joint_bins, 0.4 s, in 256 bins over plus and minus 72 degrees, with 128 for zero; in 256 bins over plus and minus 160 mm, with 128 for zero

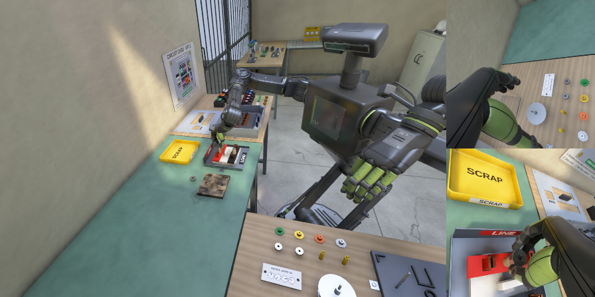R joints 103 43 -110 106 70 -102 134, 485 -271 928, 0 1 -100, 31 -95 -1, 21, tips 15 29 124, 25 64 125, 5 67 125, -11 43 56, -22 41 51. L joints 104 85 -53 120 96 -104 35, 337 372 1171, 0 0 -100, -100 0 0, 96, tips 15 12 123, 21 -106 124, 4 -106 125, -13 -107 122, -28 -104 102. Torso joints 383. Base. Camera 739 587 1537, -25 -78 -58, -93 36 -8

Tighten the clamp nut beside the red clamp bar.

135 108 110 89 178 122 181 18 128 128 128 128 128 128 128 128 128 128 128 128 128 128 128 128 128 128 128 128 128 128 255 128 128 128 128 128 128 128 128 128 128 128 128 128 128 128 129 128 128 128
